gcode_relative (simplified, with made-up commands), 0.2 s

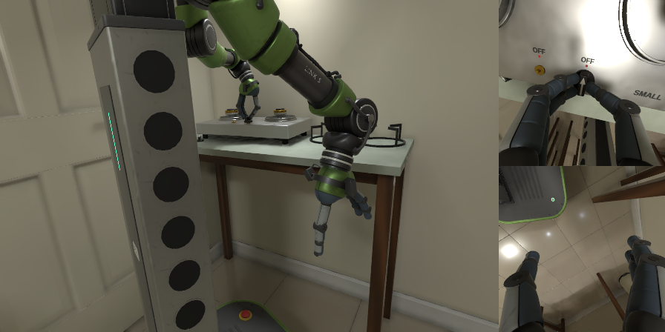R 193 -238 751, 25 0 -97, 97 0 25, 126, tips 0 -75 146, 12 74 147, -12 74 147. L 417 441 933, -5 12 -99, 44 -89 -13, 9, tips 0 14 145, 12 -12 148, -12 -14 147. Base. Camera -251 -578 1056, 52 81 -28, 83 -56 -6

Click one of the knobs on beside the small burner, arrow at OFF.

T2 G91 G1 X-11.9 Y14.5 Z16.3 A-0.1 B0.1 C1.5 S14.4
T2 M100 (thumb) 0.0 3.5 0.4
T2 M100 (index) 0.0 -3.7 0.5
T2 M100 (middle) 0.0 -3.6 0.4
